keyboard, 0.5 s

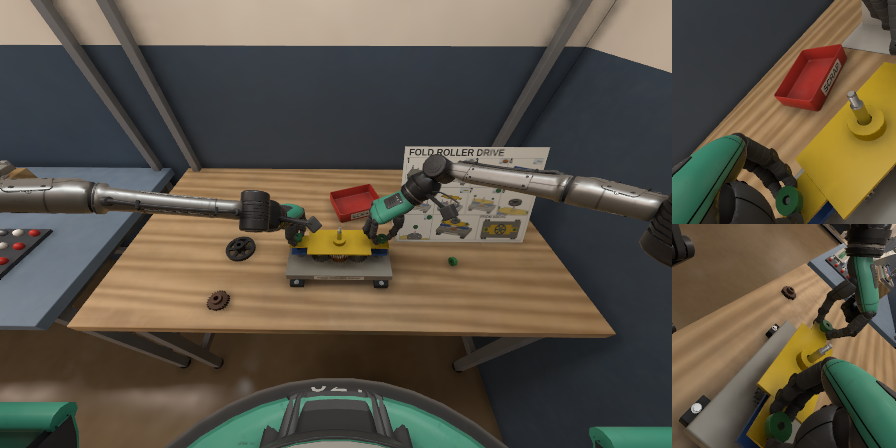R 124 475 373, 2 100 -1, -99 2 -12, 20, tips 14 28 124, 24 62 126, 6 63 125, -9 41 57, -21 40 52. L -107 477 376, -2 100 0, -24 -1 -97, 20, tips 15 -29 124, 24 -64 126, 5 -62 125, -10 -40 58, -21 -40 53. Base. Head 0 47. Camera 605, 0 75 66, 100 0 0

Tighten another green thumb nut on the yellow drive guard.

R> r1 e34 x15 ring -1 2 -1 little 0 1 -1 L> a1 s1 e34 x15 thumb -1 0 0 middle 1 1 -1 ring -1 -1 -1
